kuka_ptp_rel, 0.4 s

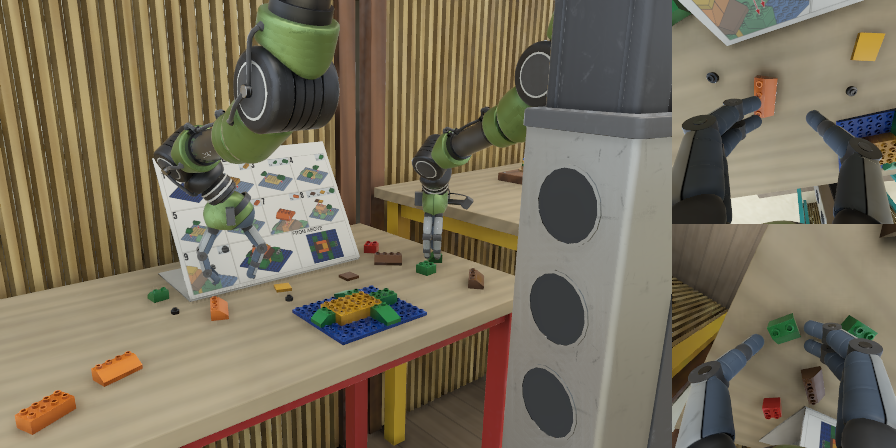R joints -5 19 48 -40 -43 -113, 592 -220 31, 0 0 -100, -79 61 0, 44, tips 0 -31 146, 12 30 147, -12 30 147. L joints 15 15 62 36 -94 64, 514 270 76, 0 0 -100, -15 -99 0, 49, tips 0 34 146, 12 -33 147, -12 -32 147. Torso joints 785. Base. Camera -451 475 438, 88 -38 -27, -40 -92 -1

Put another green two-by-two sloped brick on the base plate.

R: PTP_REL {A1 0.08, A2 0.73, A3 -2.21, A4 -1.11, A5 1.16, A6 1.43}
R: GRIP(44.3)
L: GRIP(49.7)
